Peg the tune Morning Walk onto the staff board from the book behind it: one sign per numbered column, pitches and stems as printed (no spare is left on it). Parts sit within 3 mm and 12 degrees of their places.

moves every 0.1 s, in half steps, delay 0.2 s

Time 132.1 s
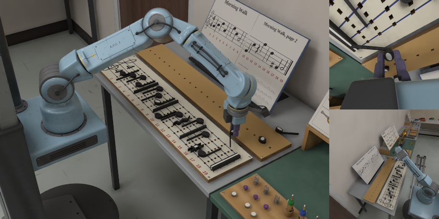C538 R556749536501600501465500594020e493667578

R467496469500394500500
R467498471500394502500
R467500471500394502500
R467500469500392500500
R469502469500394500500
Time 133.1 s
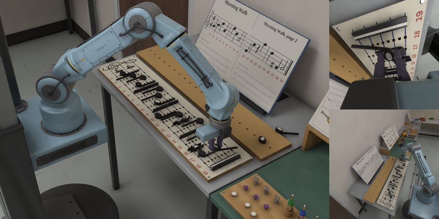C538 R539750520500600499426499432020e482651552

R496516496500484500500
R498506498
hold
R500500502500500500500
R500500500
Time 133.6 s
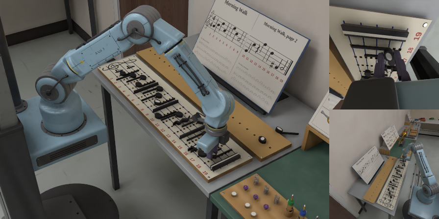C538 R538754518500600499438500421020e482652549

R500502500
R502504498500500498500
R502508498
R500510498
R500512500
R500510500
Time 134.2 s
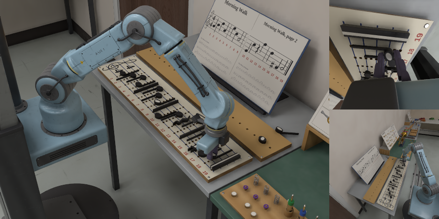C538 R538755518501600499438500421020e482653548

R500512500
R500510500
R500506500
hold
hold
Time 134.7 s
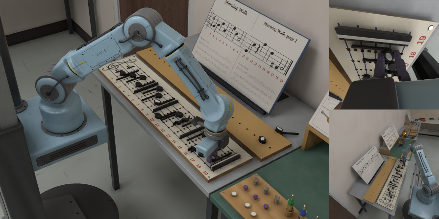C538 R538757518501600499438500421020e483654548

R500502500500500500510
R500502500500500500505
hold
hold
R500488500
R502468502
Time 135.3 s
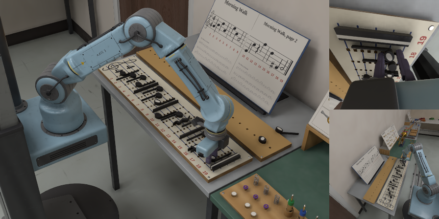C538 R538758518501600499438500421025e483654548

R502442502
R500424502
R494410504500500500540
R490400506500500500540
R484394505500500500540
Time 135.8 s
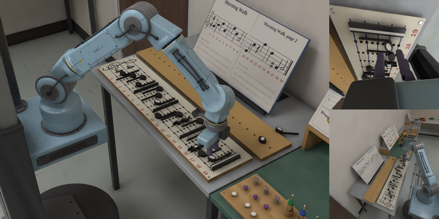C538 R538744518501600499438500421025e477646551

R480400505500500502536
R480412507
R484432509
R486452505500498500500
R490470504
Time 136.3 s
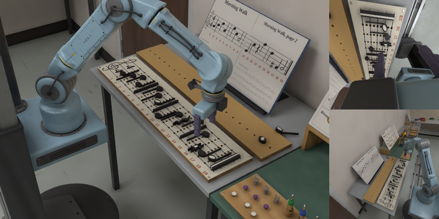C538 R532717521501600499438499422072e465635555

R494484502
hold
hold
hold
hold
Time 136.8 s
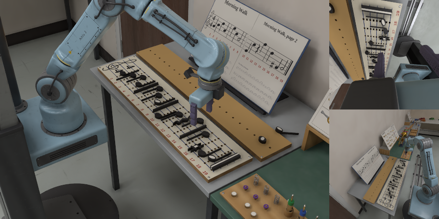C538 R531712521501600499439499421072e462633556

hold
hold
hold
hold
hold
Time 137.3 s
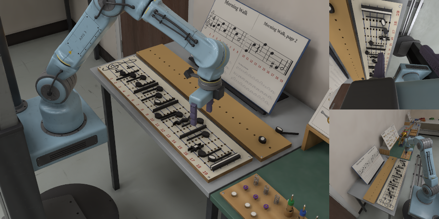C538 R531712521501600499439500421072e462633556

hold
hold
hold
hold
hold
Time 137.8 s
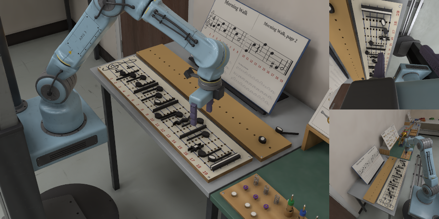C538 R531712521501600499439500421072e462633556

done
